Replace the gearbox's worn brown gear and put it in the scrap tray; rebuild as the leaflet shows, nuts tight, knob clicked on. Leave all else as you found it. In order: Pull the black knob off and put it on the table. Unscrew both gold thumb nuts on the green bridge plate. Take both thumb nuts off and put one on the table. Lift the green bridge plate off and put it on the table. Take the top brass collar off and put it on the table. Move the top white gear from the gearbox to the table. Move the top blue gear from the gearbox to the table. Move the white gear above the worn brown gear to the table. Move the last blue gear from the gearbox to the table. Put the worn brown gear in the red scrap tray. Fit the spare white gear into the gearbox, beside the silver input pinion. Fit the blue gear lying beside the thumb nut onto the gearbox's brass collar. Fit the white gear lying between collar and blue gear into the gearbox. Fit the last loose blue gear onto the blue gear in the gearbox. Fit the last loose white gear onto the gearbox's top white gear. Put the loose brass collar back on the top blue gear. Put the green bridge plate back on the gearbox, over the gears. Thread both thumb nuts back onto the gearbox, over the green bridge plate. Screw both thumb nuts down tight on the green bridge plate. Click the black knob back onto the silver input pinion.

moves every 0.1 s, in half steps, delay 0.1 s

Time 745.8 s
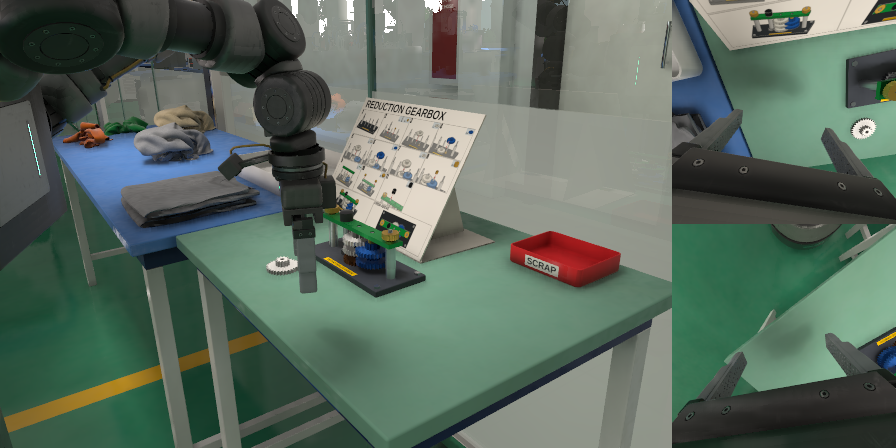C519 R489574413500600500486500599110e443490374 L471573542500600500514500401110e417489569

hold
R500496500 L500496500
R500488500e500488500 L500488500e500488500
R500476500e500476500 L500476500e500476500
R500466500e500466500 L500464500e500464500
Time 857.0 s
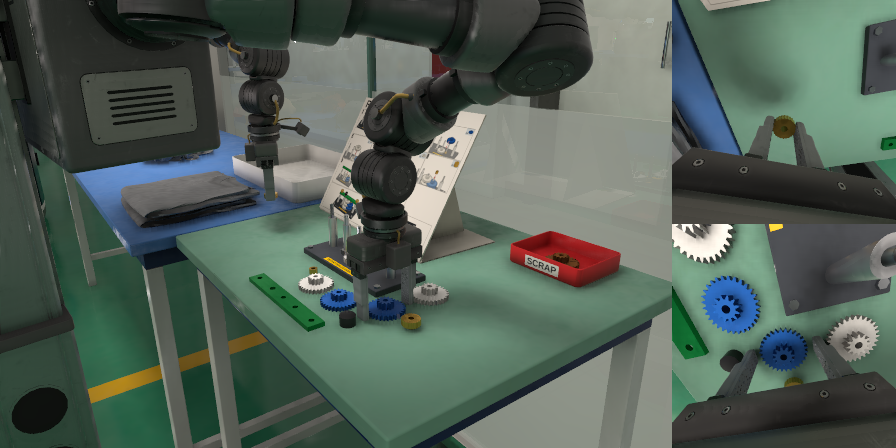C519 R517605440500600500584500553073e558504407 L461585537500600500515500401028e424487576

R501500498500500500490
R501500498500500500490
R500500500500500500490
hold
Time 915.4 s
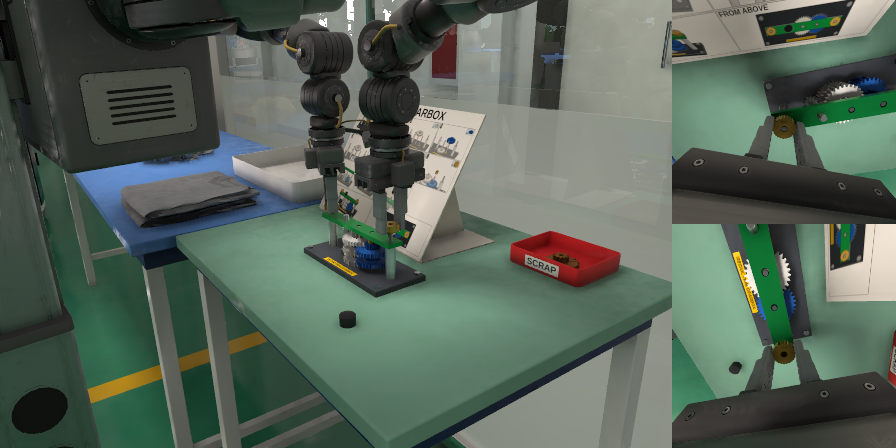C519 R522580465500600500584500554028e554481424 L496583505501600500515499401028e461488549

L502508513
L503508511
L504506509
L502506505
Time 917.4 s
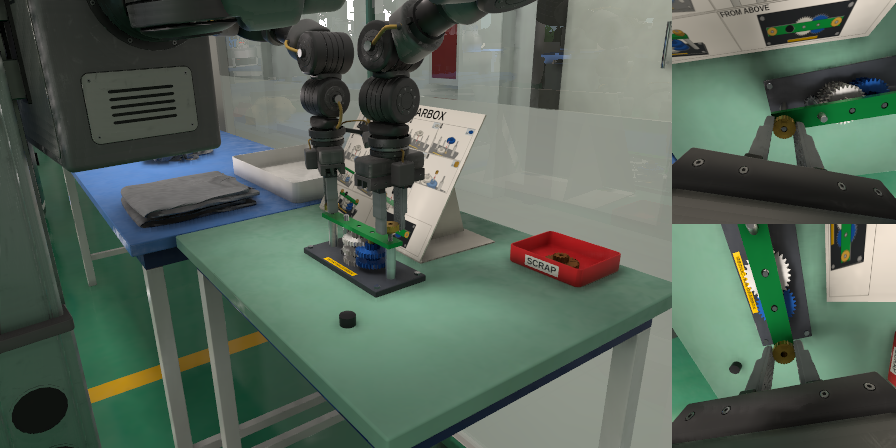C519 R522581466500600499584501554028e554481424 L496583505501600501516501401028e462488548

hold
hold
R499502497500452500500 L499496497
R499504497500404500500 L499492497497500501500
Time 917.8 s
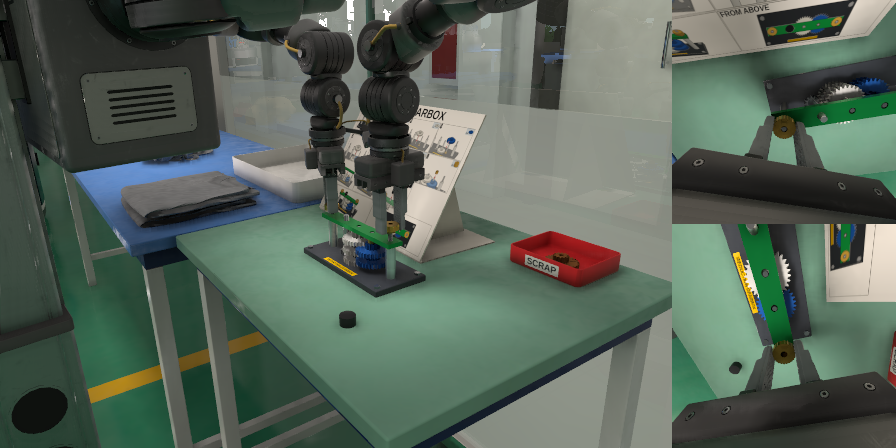C519 R522581466500600500582500557028e554481424 L496583506501600501516501401028e462488548

R500504500500386500500 L499496497
R498504499500384500500e495484509 L499500497
R500504500500382500500 L498502499
R500506500500392500500
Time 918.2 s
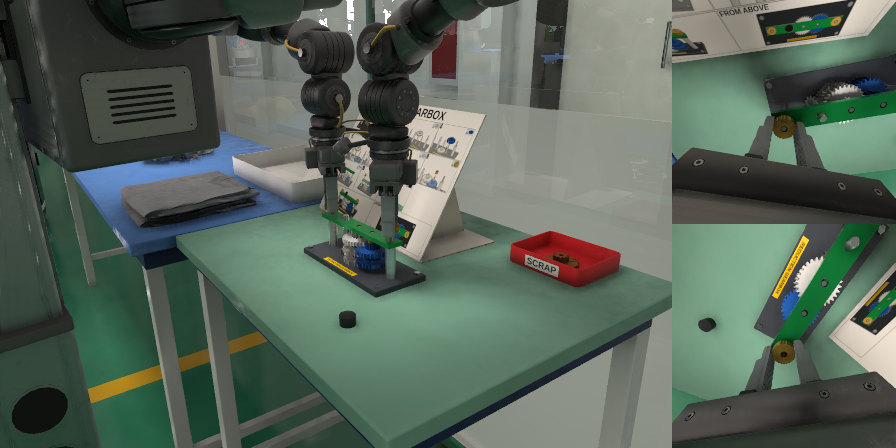C519 R521582465500600500513500599028e553479425 L496583505500600500516500401028e461488548

R500508500500432500500
R500510500
R500508500500496500500
hold
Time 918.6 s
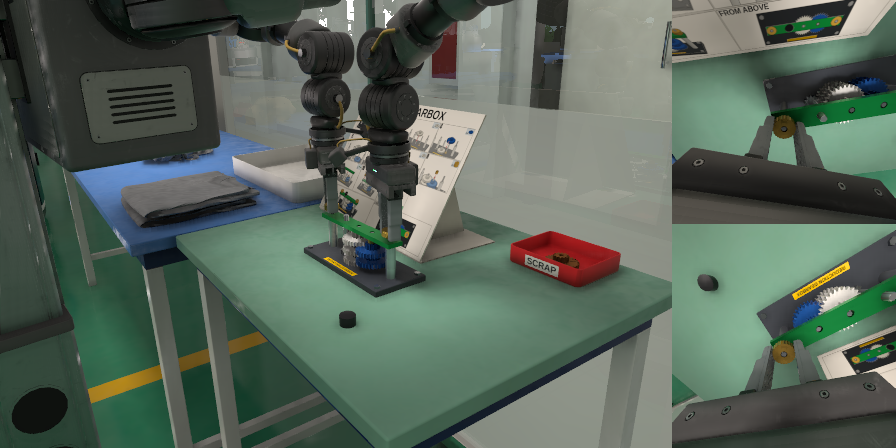C519 R522583465500600500472500596028e553479427 L496583505500600500516500401028e461488548

hold
R500502500500550500500 L501502498499550502500
R500502500500600500500 L500502500499600502500
R500502500500620500500 L500502500500620500500e505478494
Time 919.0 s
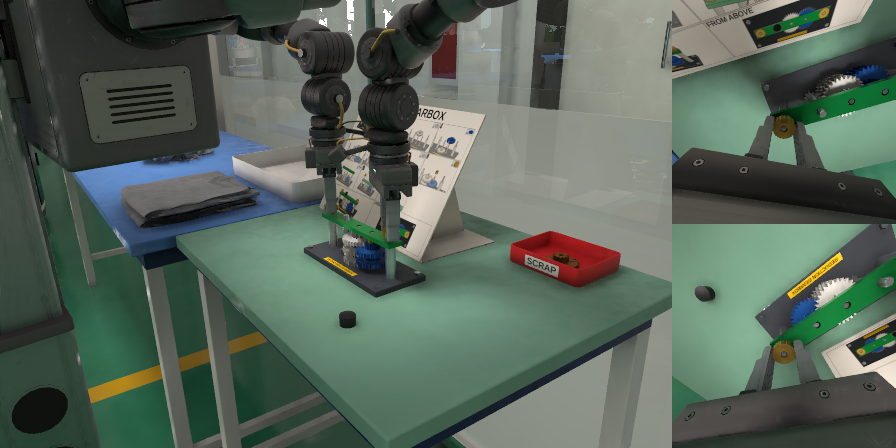C519 R522583465500600499495501600028e553479426 L496583505500600500492500400028e461488548

R500502500500622500500 L499502497500622500500
R500502500500624500500e504514493 L499502497500622500500e509474487
R500502500500624500500 L499502497500622500500
R500502500500622500500 L499502497500620500500e507472490
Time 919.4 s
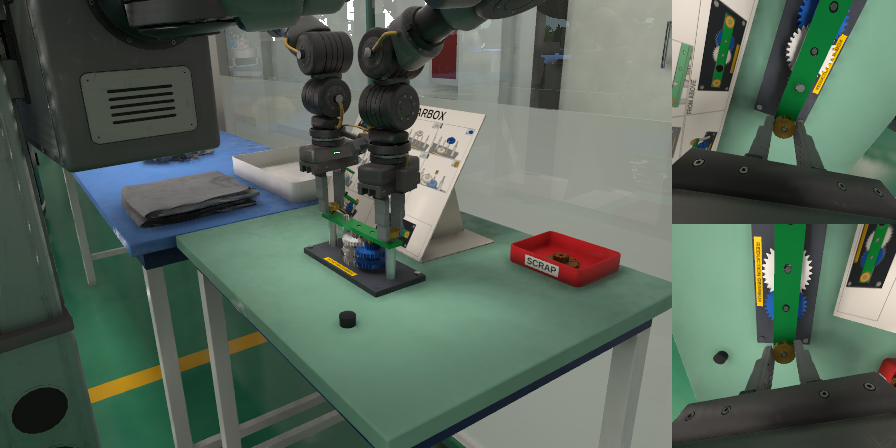C519 R522583465500600499574501567028e554483424 L496583506500600500418500443028e463482546

R500502500500624500500 L499502497500622500500
R500502500500622500500 L499502497500622500500
R500502500500620500500 L499502497500622500500e508476484
R500502500500622500500 L499502497500624500500
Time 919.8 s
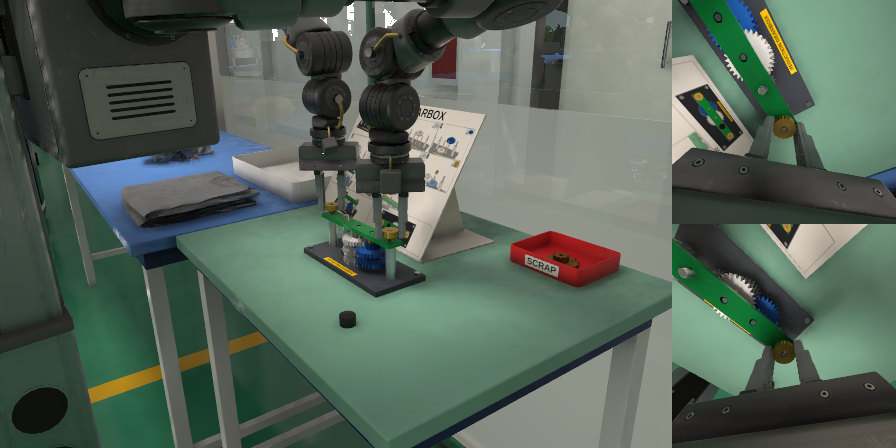C519 R522583465499600500599500484028e555487423 L496583506500600500404500528028e464477544

R500502500498624499500e501512498 L499502497500624500500e508470481
R500502500498624499500e495496504 L499500497500622500500e503484490
R500502500500622500500e498490508 L498500499500622500500
R500502500498622499500 L498500499500624500500e501498498
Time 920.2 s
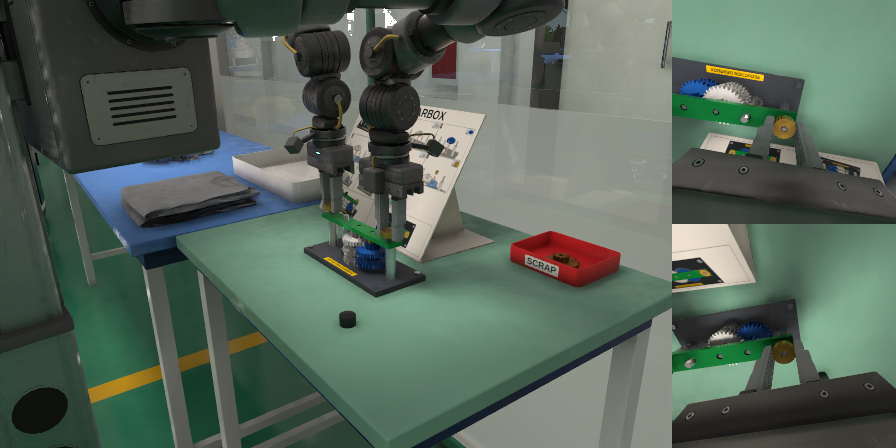C519 R522583465499600500549500413028e555489422 L496583506500600500462500592028e466472540

R500502500498622499500 L498500499500622500500e499502502
R500502500498624499500e496496503 L498500499500622500500e499502502
R500502500498620499500 L498500499500620500500e500500500
R500500500498620499500e498502499 L498500499500622500500e500502500
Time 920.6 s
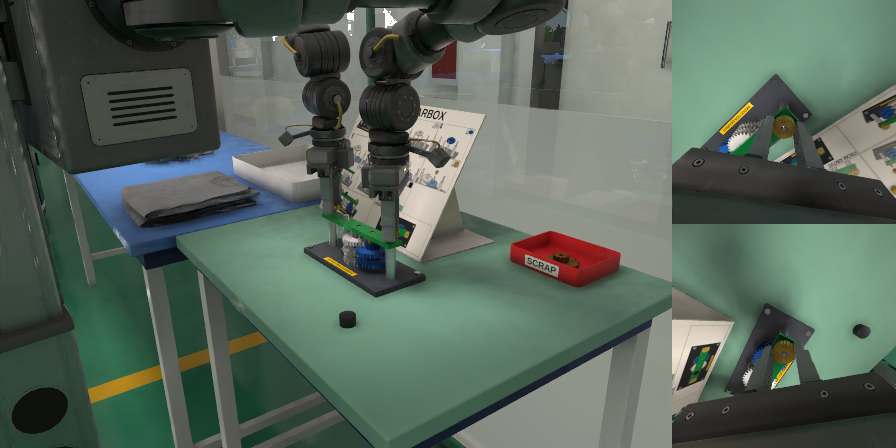C519 R522583465500600500462500407028e555488422 L496583505500600500549500587028e466472540

R500500500500622500500 L498500499500620500500e499502502
R500500500500622500500e496494503 L498500499500620500500e500502500
R500500500500622500500e497490505 L498500499500622500500e501500498
R500500500500622500500 L498500499500622500500
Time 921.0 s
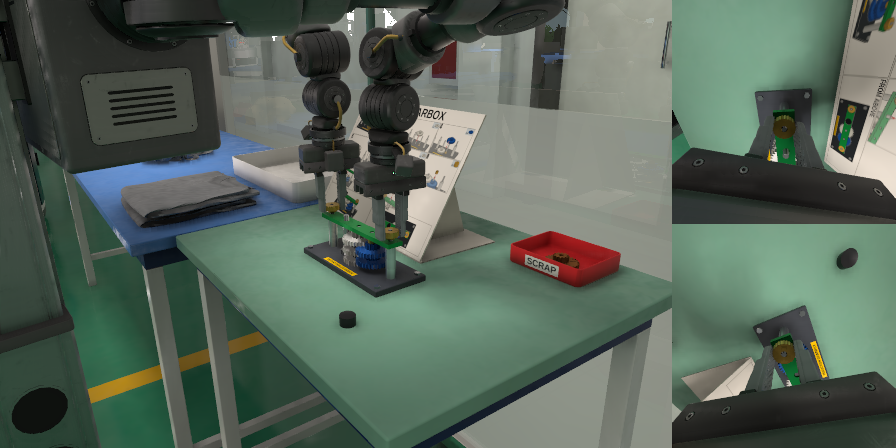C519 R522583465500600500404500471028e555488422 L496583505500600500599500517028e466472540

R500500500500612500510 L498500499500614500510
R500500500500570500500 L498500499500572500500
hold
R499500502500504500500
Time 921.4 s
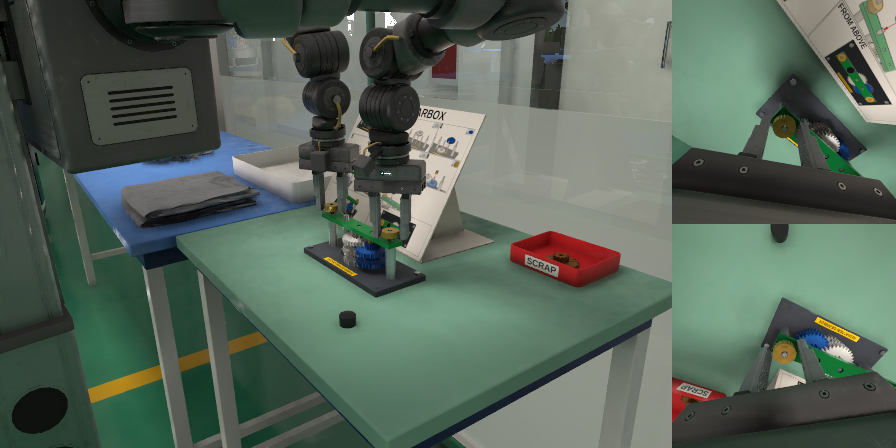C519 R522583465500600500406500535038e555490422 L496583505500600500588500453038e467469538

hold
L502500501
hold
hold
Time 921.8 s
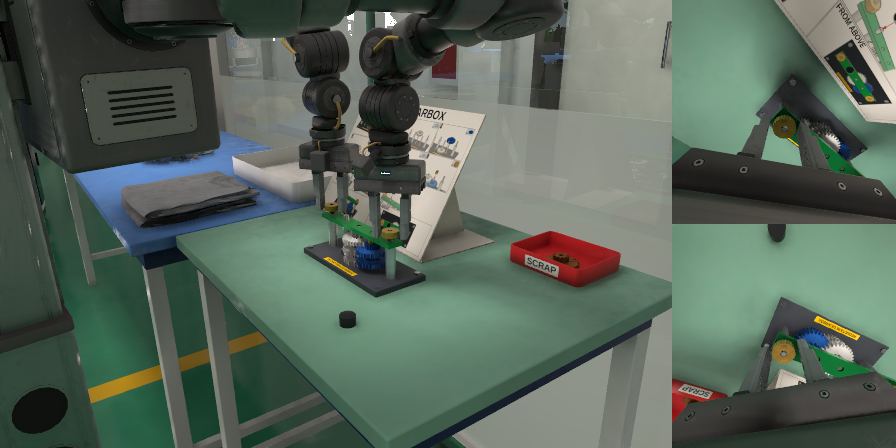C519 R522583466500600500406500535038e555490422 L496583505500600500588500453038e467469538

R498500499
R498500499500492500500 L500500500500492500500
R500500500500452500500e499490502 L500500500500452500500
R500500500500410500500 L499500502500410500500
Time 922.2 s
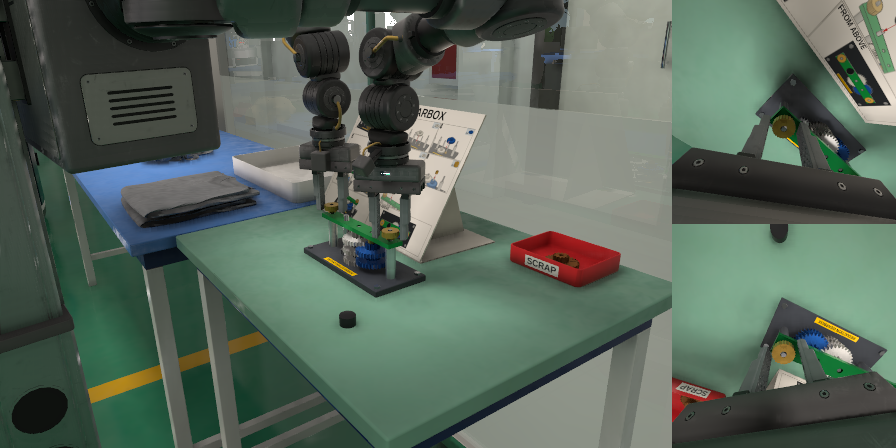C519 R521584465500600500404500529038e555490422 L496583505500600500591500459038e467469538

R500500500500388500500 L499500502500388500500
R498502499500384500500e498484508 L497502501500384500500
R500498500500380500500 L500498500500382500500
R500498500500382500500 L500500500500384500500
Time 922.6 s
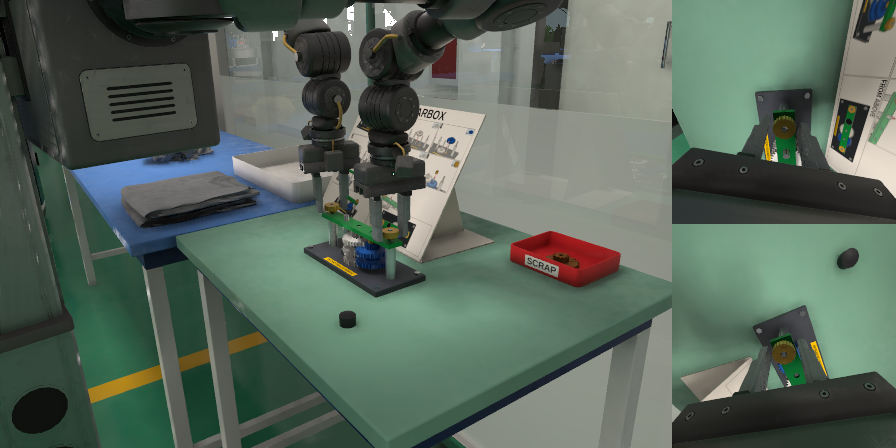C519 R521584465500600500413500450038e555487423 L496583505500600500593500538038e465474542

R500498500500384500500e496484507 L500498500502382501500
R500502500500382500500 L498502499502382501500
R500500500500382500500e495480509 L500500500500382500500e494518511
R500498500500384500500 L500500500500382500500
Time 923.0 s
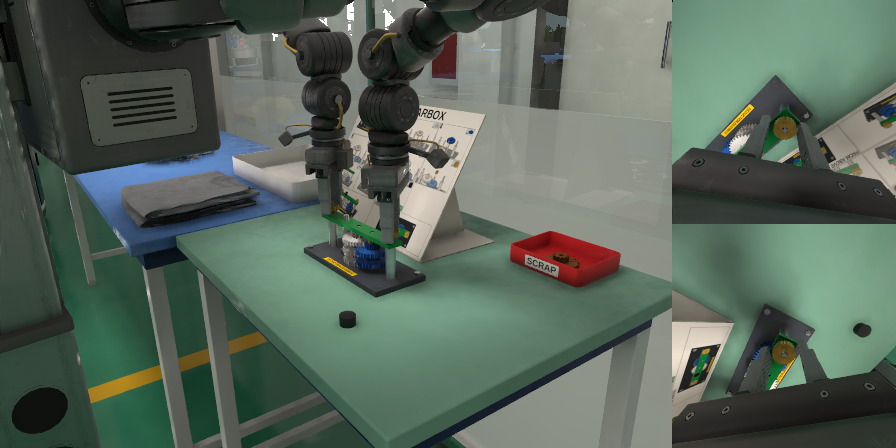C519 R522584465500600500481500402038e554484424 L496583505500600500532500595038e463480545

R500500500500382500500 L500500500500382500500
R500500500500384500500 L500500500500384500500
R500500500500384500500e496478507 L500500500500384500500
R498500499500384500500 L500500500500384500500
